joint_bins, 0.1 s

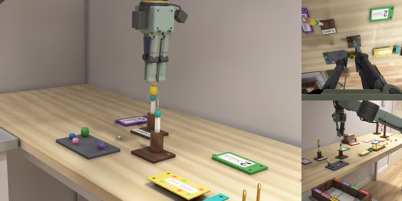R joints -30 112 84 84 69 97 -18, 757 -144 191, 0 0 -100, -62 -79 0, 18. Torso joints 584. Camera -115 -447 343, 92 32 -23, 34 -94 3

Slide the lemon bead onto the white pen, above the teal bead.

130 128 128 127 128 128 127 32 128
